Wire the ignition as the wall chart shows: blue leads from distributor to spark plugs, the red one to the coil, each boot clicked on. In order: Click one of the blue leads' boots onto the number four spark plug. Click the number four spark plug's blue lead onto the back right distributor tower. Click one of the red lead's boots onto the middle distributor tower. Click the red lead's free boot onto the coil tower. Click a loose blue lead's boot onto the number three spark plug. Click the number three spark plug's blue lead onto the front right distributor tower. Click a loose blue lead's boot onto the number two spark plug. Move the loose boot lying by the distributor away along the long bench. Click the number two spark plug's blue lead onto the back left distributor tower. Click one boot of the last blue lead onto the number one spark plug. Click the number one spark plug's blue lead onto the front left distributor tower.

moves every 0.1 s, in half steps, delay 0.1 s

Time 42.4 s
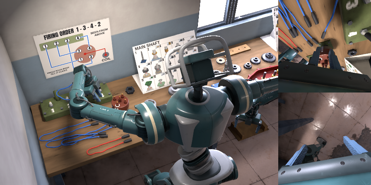C545 R646880555500600500592500460110e682762536 L439834574544590499521491597027e429772502

L497566492498504475500
L499540496499502490500
L500518500501502496500
hold
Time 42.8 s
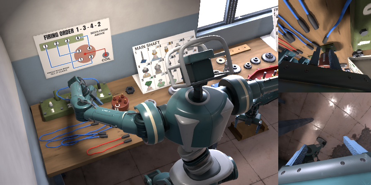C545 R646880555500600500592500460110e682762536 L438844573556583497522489597027e431779506

L500500500
hold
hold
L504508499498500505500
L508520499496502508500
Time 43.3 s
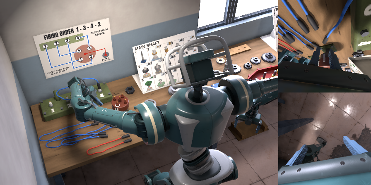C545 R646880555500600500592500460110e682762536 L438845573554584496523489597027e431779506

L517536501494506513500
L524548502491508518500
L524550502491506518500e512504521
L519546500494506515500e510504524
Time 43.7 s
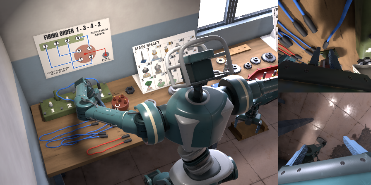C545 R646880555500600500592500460110e682762536 L443854574544589489528498596027e433781510

L513534500496504508500e509508514
L508526499
L502518499
L500508500501500502500
